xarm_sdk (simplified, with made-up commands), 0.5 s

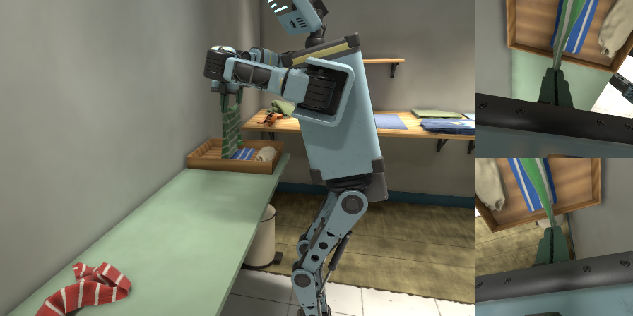R 442 -326 273, 10 0 -100, 100 -1 10, 2. L 443 -96 274, 9 1 -100, -100 1 -9, 2. Base. Camera -32 1307 548, 27 -91 -32, -96 -28 -3
right.set_servo_cartesian([442.0, -325.7, 273.0, 174.4, -0.2, 89.4])
right.set_gripper_position(17)
left.set_servo_cartesian([442.8, -96.3, 273.6, -174.7, 0.7, -90.5])
left.set_gripper_position(17)
base.move(0.0, 0.0, 0.0)

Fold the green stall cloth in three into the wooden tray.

right.set_servo_cartesian([468.8, -327.7, 243.2, 168.9, -0.3, 89.4])
right.set_gripper_position(19)
left.set_servo_cartesian([469.8, -94.5, 244.5, -169.2, 0.5, -90.5])
left.set_gripper_position(23)
base.move(0.0, 0.1, 0.0)
